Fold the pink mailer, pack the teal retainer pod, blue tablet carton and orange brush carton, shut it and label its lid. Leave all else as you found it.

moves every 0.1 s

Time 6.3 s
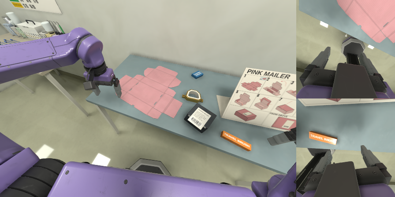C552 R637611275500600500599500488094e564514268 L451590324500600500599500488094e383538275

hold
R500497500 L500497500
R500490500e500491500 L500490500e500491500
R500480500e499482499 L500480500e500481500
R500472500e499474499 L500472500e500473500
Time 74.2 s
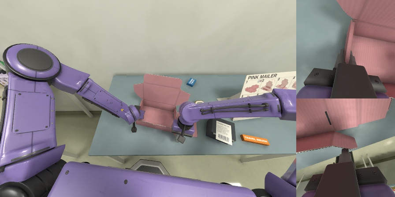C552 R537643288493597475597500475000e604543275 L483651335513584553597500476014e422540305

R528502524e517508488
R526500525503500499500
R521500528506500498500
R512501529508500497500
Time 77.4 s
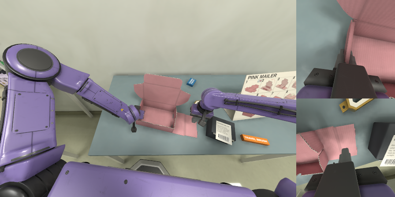C552 R566639313499600500597501474000e618548260 L482651335513584553597500476014e422540305

R554539490e525531470
R542531491
R526519495
hold
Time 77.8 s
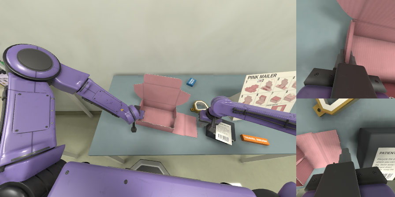C552 R579648311499600500597501474000e624556251 L482651336513584553597500476014e422540305

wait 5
R500501501
hold
hold
hold
R501511504500499500500 L499506502502500499490
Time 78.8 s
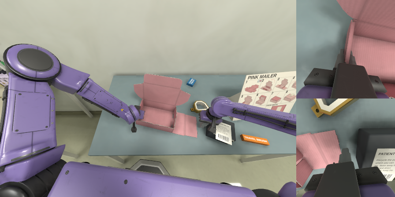C552 R579649311500600500597500474000e625557251 L482651336513584553597500476014e422540305

R501520507500497500500
R499523508
R496517506
R492508504
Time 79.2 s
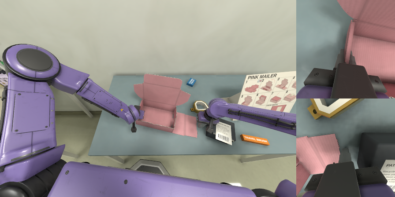C552 R579655313500600500597500477000e623557256 L482651335513584553597500476013e422540305

R491503503
R492502503
R495501503
R497497503500500500500
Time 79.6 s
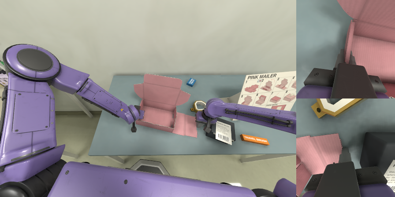C552 R577655313500600500597500477000e622556258 L482651336513584553597500476013e422540306

R497492502
R496485502e501497495
R494480502e501495494
R490476503e500493495
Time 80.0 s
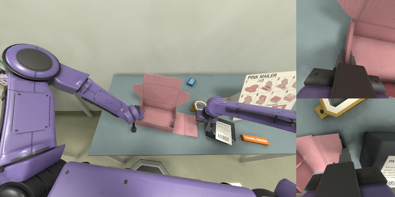C552 R576651313501600500597499477000e622555257 L482651336513584553597500476013e421540305

R487474504e498490498
R483475504e496488501
R481477505e494488504
R483483504
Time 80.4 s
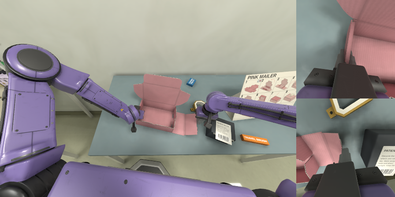C552 R573643314501600500597499477000e621552257 L482651336513584553597500476013e422540306

R491492503
R511508498
R530523493
R532538493e515524485
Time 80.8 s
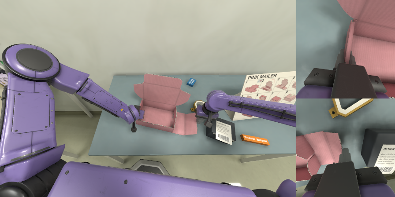C552 R574643314500600500597500477000e622552255 L482651336513584553597500476013e422540305

R521543495e509522496
R503534500500500502500
R491518503501500504500
R488500504501500508500 L500506502
